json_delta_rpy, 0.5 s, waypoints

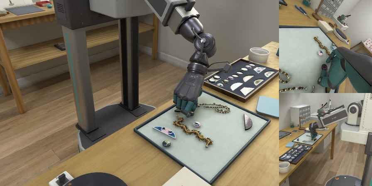R 544 -169 757, 1 -3 -100, 27 -96 3, 12, tips 18 26 104, 17 69 105, 6 36 87, -8 31 78, -18 32 70. Base. Camera 895 -716 1234, -62 57 -53, 67 74 0

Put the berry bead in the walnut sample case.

{"arm": {"position": {"x": 0.2, "y": -0.4, "z": -4.9}, "grip": 0.13, "thumb": {"thumb_x": -0.1, "thumb_y": -0.2, "thumb_z": 0.0}, "index": {"index_x": -0.1, "index_y": -0.9, "index_z": -0.1}, "middle": {"middle_x": 0.0, "middle_y": 0.0, "middle_z": 0.1}, "ring": {"ring_x": 0.0, "ring_y": -0.1, "ring_z": -0.4}, "little": {"little_x": 0.3, "little_y": 0.2, "little_z": 0.5}}, "base": {"forward": 0.3, "left": 0.5, "turn_left": 0.0}}
